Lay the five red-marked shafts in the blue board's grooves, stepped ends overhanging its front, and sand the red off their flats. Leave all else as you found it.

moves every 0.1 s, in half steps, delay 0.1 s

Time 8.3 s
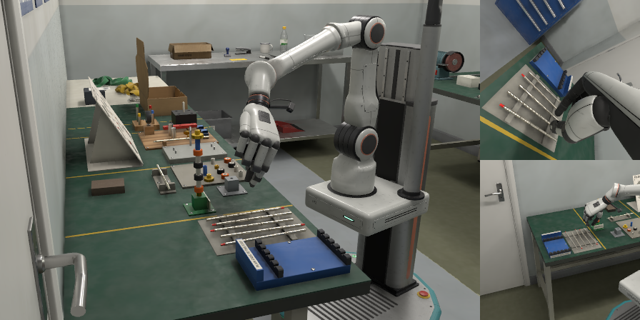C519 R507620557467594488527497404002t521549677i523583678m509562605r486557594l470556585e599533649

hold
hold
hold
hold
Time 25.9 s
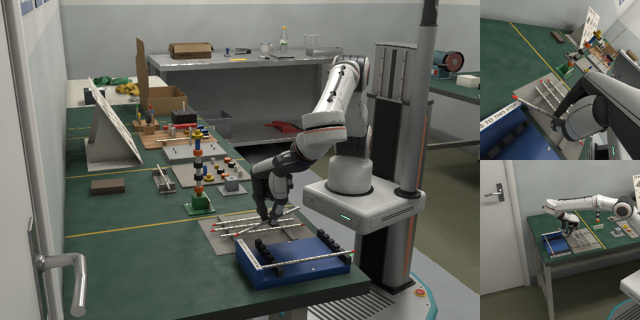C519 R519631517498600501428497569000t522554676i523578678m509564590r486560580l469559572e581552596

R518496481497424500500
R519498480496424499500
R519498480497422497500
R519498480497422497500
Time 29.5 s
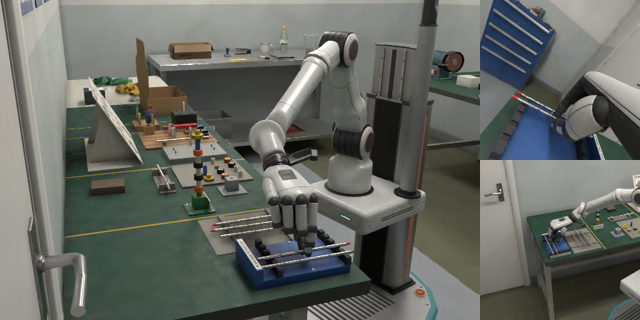C519 R537637492510593465521464409000t522554676i523578678m509564590r486560580l469559572e574542616

R500506503499500499500
hold
hold
hold
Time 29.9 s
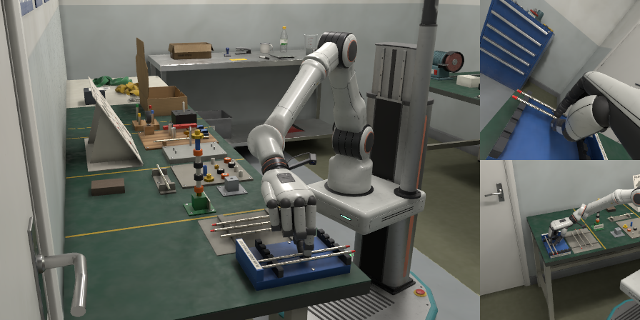C519 R537638491511593464521462410000t522554676i523578678m509564590r486560580l469559572e573543616

Rt501505499i501496499
R500496503t500499500i500499500
R499494504i500501500
R499494504t500498500i500501500
R500490506t500498500i500502500
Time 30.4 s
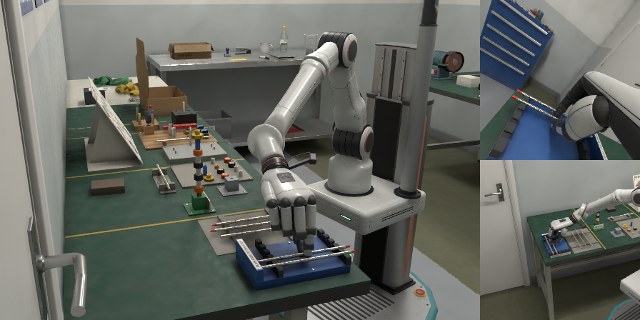C519 R537638492511593464521462410000t521552676i523579678m509564590r486560580l469559572e573543616

R499486507
R496480510501500501500i499503500m500499502r500499502l500499502
R494476519503500506500t500499500i499503500m500501505r501496504
R484478540508502515500m500498509r500498508l501497507
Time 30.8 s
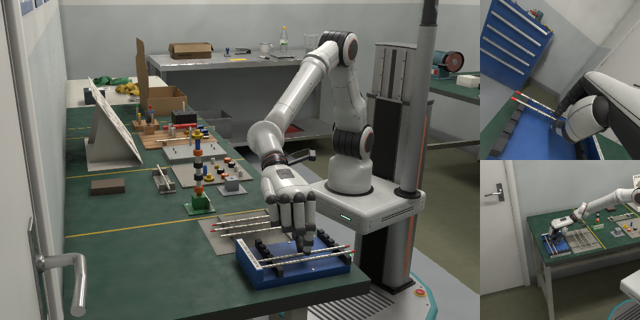C519 R536635493510593464521463410001t521550676i523581678m509563591r486559581l469559573e574541618

R474484563512504522500m500499505l501498505
R466490580515504528500i500501500m499496507r500500505l502497505
R462496588518504531500m499498506r500500503l501499506
R461498592519504532500r500500503
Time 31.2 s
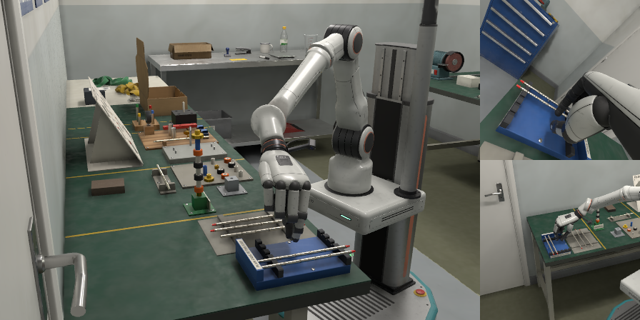C519 R530633505495596471523473407001t521550676i523583678m509562598r486557588l469556579e580538626

R462500590519504532500m500501503r500500503
R466510580519504529500m500501502r500500503l500500502
R468518569516504523500m500501502r500500503
R480524545512502517500
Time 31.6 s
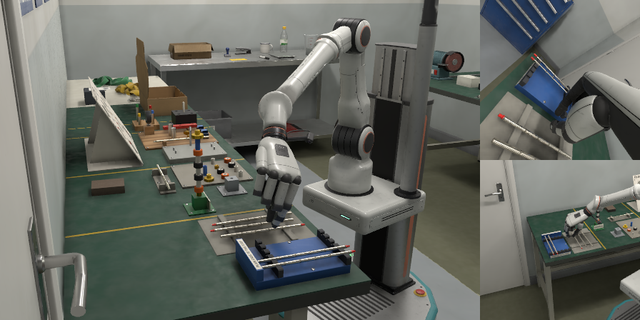C519 R519634526471594485524492403001t521550676i523584678m509561604r486557592l470555584e589534638

R489526523m500501501
R499518507
R500506503501502501500
hold
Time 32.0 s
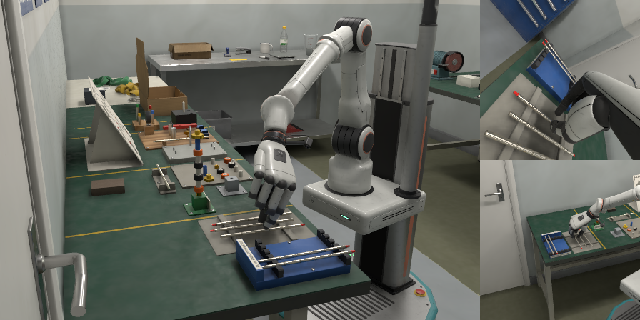C519 R517638530466593488524496403002t521550676i523584678m509562606r486557594l470555585e589534638

hold
R500508503
R500518503
R500520503
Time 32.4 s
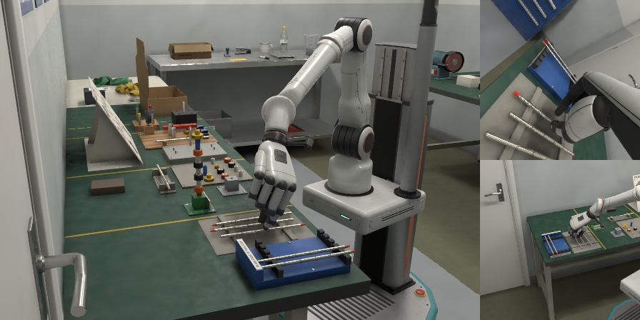C519 R517640530465593489523497403002t521550676i523584678m509562606r486557594l470555585e588534638

R500516503
R501512501
R500510500
R500506500
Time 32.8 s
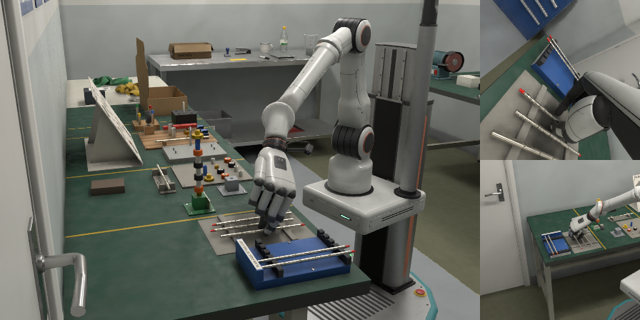C519 R517643530465593489523497403002t521550676i523584678m509562606r486557594l470555585e587534637

hold
hold
Rt500502500i500497500
Rt500504500i500495500
Ri500495500
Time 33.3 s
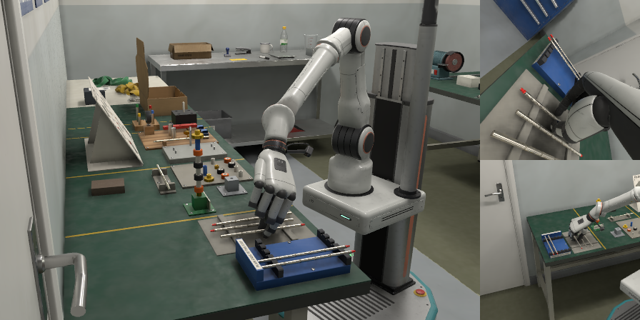C519 R517644530465593489523497403001t521550676i523583678m509562606r486557594l470555585e587534636

Rt500504500i500495500
Rt500499500i500498500
Rt501503499i501496498m500500499r500500499l501501499
Rt501507498i501492497m500500496r500500496l501501497
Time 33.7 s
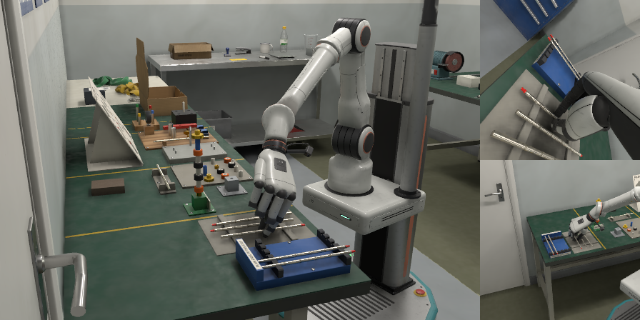C519 R517644530465593489523497403000t521552677i523579679m509562606r486557594l470555585e587534636

Rt501511497i501491497m500499495l501501496
Rm500500495r500500496
Rt501510497i502491497m500500495r500500496l501501496
Rm500500496r500500496
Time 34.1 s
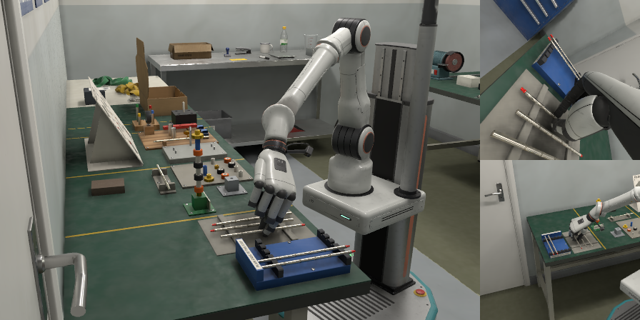C519 R517644530465593489523497403000t521554676i523578678m509562600r486557589l470556581e587534636

Rm500500496r500501496l501501497
Ri501491497m500500496r500501496l500501497
R500496503
R500488503m500500496r499501496l500501497
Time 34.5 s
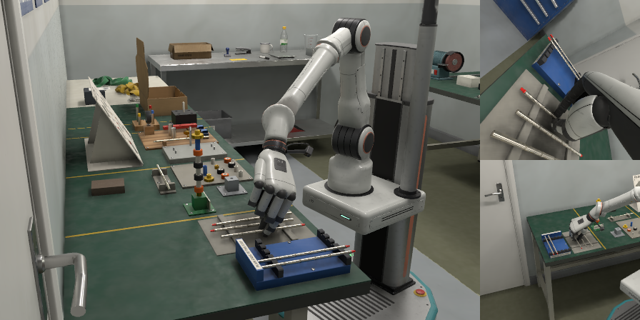C519 R517644530465593489523497403000t521554676i523578678m509562595r486558584l470558576e587534636

R501476501m500500496r499501496l500501497
R501460499
R505448494m500501497r500502498l500501498
R518450475497498497500
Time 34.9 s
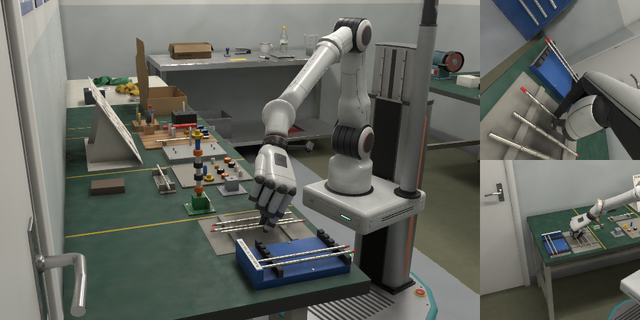C519 R517639530465593489523497403000t521554676i523578678m509562591r486559581l469559573e588534638

R531460455494498497500
R543476433491500497500m500501499r499502499
R551490425489500498500
R551500425487500496500
